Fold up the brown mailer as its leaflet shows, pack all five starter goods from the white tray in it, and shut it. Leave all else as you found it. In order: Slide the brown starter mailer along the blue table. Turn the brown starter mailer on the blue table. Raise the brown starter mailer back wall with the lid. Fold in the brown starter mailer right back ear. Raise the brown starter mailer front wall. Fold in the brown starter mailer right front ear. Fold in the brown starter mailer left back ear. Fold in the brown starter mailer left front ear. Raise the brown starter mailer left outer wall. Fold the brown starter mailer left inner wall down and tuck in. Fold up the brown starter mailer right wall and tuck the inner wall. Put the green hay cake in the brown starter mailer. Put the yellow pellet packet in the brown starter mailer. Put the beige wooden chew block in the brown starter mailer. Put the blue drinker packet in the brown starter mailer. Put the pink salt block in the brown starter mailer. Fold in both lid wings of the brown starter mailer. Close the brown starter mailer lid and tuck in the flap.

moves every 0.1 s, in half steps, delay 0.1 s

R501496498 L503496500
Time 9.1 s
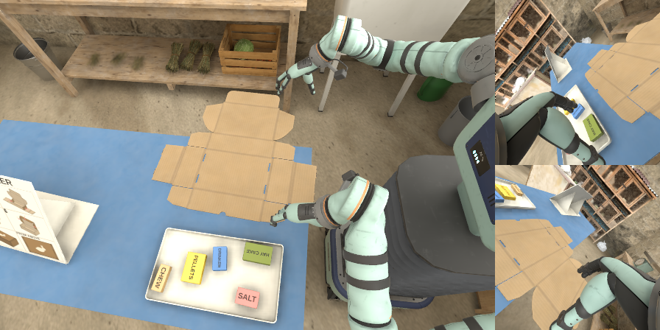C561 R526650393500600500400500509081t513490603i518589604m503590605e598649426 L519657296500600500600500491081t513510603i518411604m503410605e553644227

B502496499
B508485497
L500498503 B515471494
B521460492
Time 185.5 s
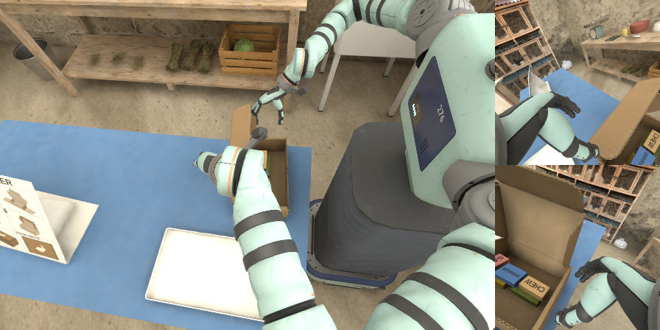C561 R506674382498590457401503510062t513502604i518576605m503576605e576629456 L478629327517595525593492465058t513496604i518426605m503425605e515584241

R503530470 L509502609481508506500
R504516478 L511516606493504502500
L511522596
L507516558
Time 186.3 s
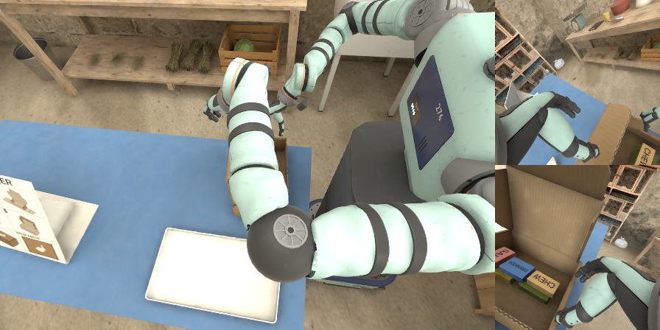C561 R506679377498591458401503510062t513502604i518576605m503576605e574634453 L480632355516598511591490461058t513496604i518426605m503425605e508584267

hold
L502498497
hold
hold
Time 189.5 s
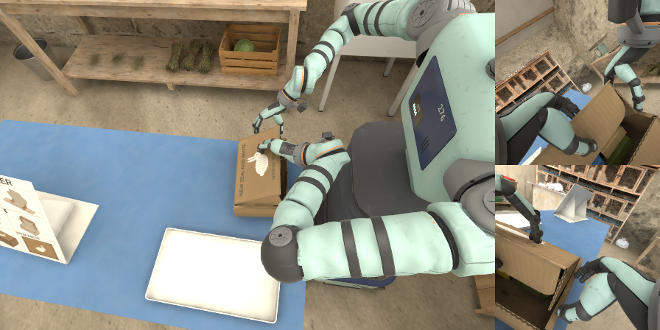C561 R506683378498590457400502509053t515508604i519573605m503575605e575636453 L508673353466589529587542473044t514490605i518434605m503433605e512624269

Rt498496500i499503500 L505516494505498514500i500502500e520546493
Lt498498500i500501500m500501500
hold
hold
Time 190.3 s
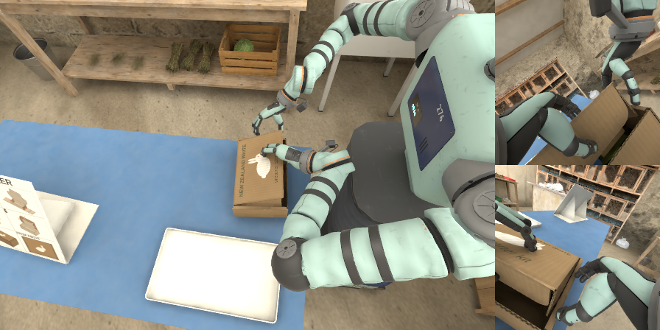C561 R505683378499590457400503509058t513504604i518575605m503576605e575636453 L508676353458585532583550475047t513492604i518433605m503433605e515630268

hold
L507506498502500507500
R501498498t500498500i500501500m500501500 L511514498503502512500t499497500e515528496
Rt500496500i500503500m500503500 L511514498501502506500e515526494
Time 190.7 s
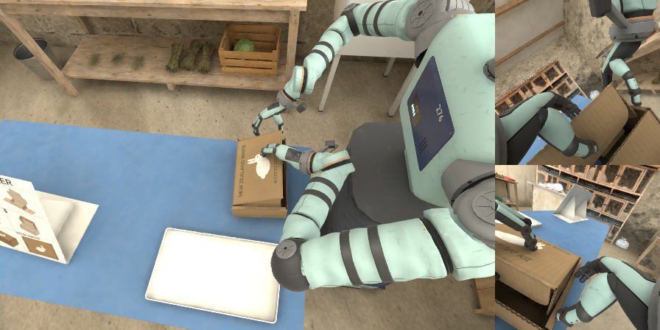C561 R506683378498590457400502509059t513504604i518576605m503576605e576636453 L509676353456584532582553476047t513492604i518433606m503432605e517633268

Rt500494500i500505500m500505500 L508508499499502494500i500502500e508512493
L506504499495504484500
L504502501488504476500i500502500
L510500500480504473500
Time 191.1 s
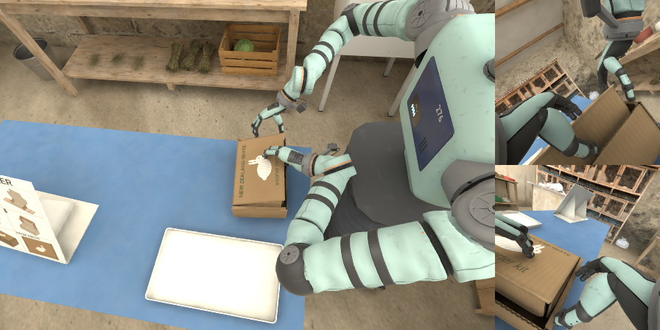C561 R505683378498590457400502509069t513498604i518580605m503580605e576636453 L511678352462587531584547473050t513494605i518432606m503430605e516633267

L515502496474506471500e484470511
R505492496501502498500 L514504495475506469500e483466510
R507484498501504498500 L510504497481504468500t500504500i500493500m500495500e485470506
R506470515 L507506498487502470500e488474503
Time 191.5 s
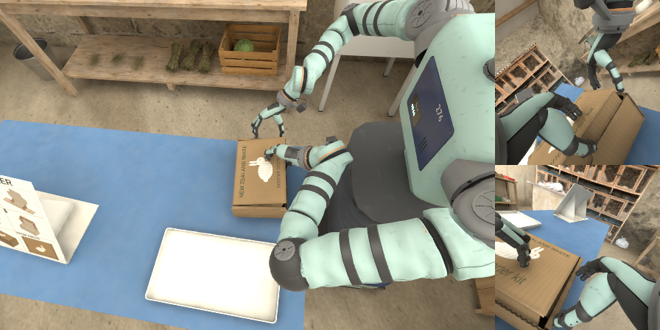C561 R506682378499590457401503510070t513498604i518580605m503581605e575635453 L514680352483597516591522464045t512490605i518434606m503432605e513627268

R506460529 L507506498490502473500t500506500i500493500m500493500
R503470522 Lt500503500m500494500
R501488508
Lm501497500
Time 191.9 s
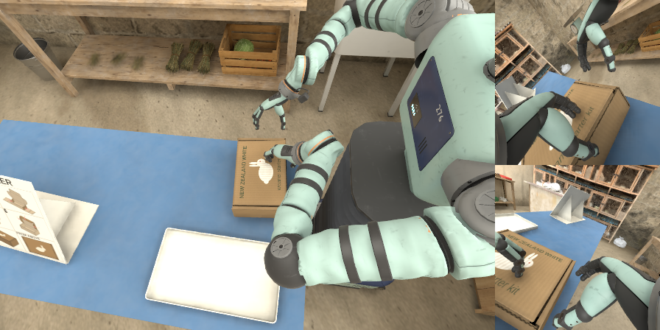C561 R507676382498590457401503511070t513498604i518580605m503581605e577630457 L515681351498599510592506462058t512496605i518426606m503425605e512624269

hold
Lm501499500
R502496497
R499488512506494502500 L501500498500500497500m500501500
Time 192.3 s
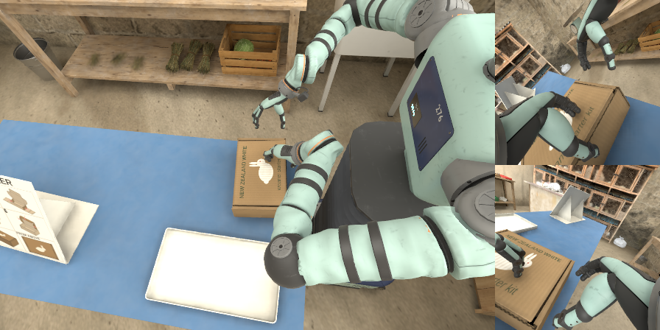C561 R506676382498590457401503511070t513498604i518580605m503581605e577630457 L515681351498599510592506462059t512496605i518426606m504423605e512624269

R493472540519484504500 L501502498498500493500
R487462558528476503500 L501506498496500492500
R486458562530474503500 L501506498498500493500m499502501
R491466546523480502500 L501504498
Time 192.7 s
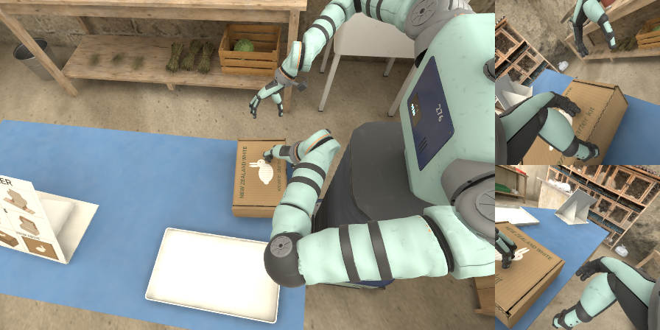C561 R504670394501597474400500495070t513498604i518580605m503581605e576617461 L515682351503600508592501462059t512496605i518426606m504423605e512624269

R497480520512490501500 Lm499503501
Lm499503500
hold
hold
L502500497m500503500
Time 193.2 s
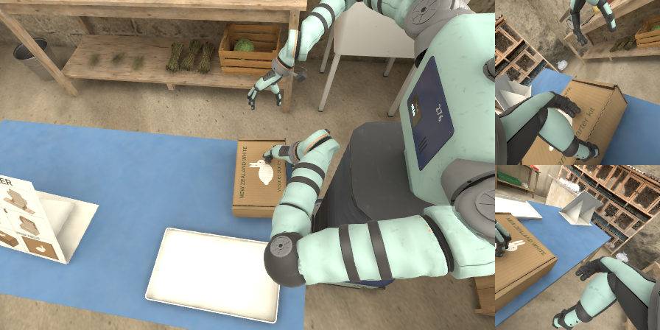C561 R503667397502598479400500491070t513498604i518580605m503581605e576613462 L515682352503600508592501462059t512496605i518426606m503424605e512624269

hold
R501498496
Lm500503501
R501498496
Lm500504501
hold
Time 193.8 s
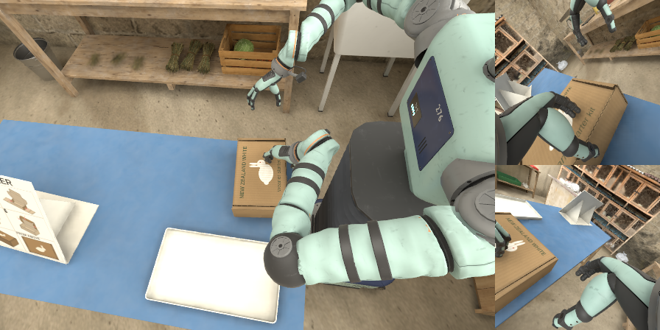C561 R503668397502598479400500491070t513498604i518580605m503581605e576614462 L515682351503600508592501462058t512496605i518426606m503425606e512624269

L502496497t500503500i500496500m500499500
L502478494t500509500i500490500m500493500
L500456487t500510500i500490500m500489500
L493456460501496498500
L484468428504492498500e502466424
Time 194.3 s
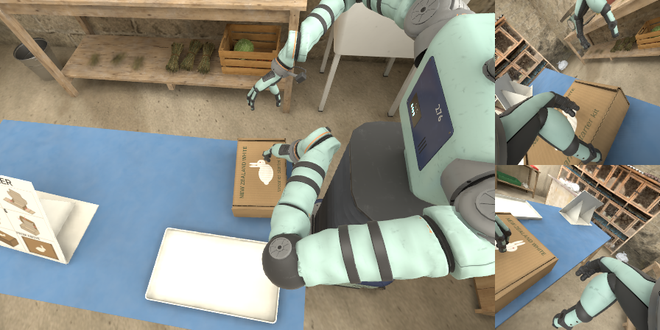C561 R503668397502598479400500491070t513498604i518580605m503581605e576614462 L514677349503600508593500462076t512505605i518415606m503417606e511620264

L476476405506490499500e512466400
L473480393506488499500e526468387
L472484390507488498500e539464384
L472484390507488498500e551458388
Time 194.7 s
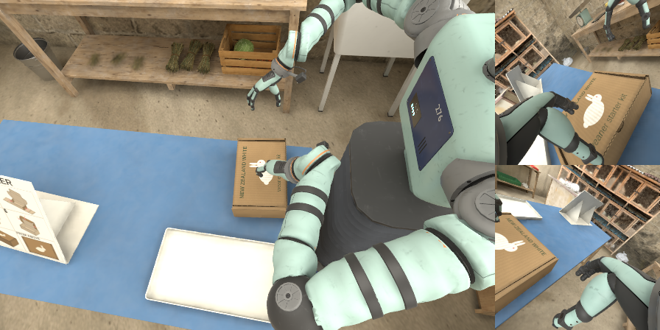C561 R503668397502598479400500491070t513498604i518580605m503581605e576614462 L509672329503599513595501470079t512507604i518415606m503415606e516612240

L471484391504488498500e560456393
L471484391504488498500e568450401
L471484391507488498500e576444412
L475486399507488498500e572446429
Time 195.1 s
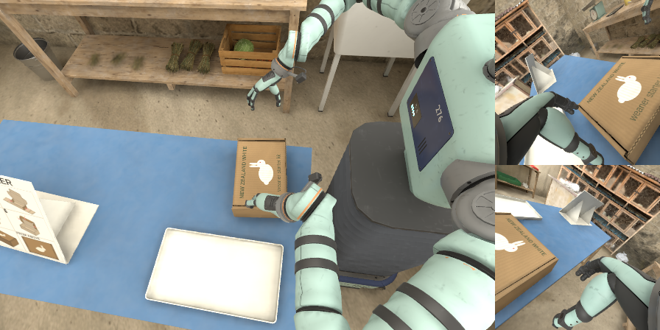C561 R503668397502598479400500491070t513498604i518580605m503581605e576614462 L502669305504598518598500478079t512507604i518415606m503415606e531601218

L485490436
L496494479
hold
L502498501
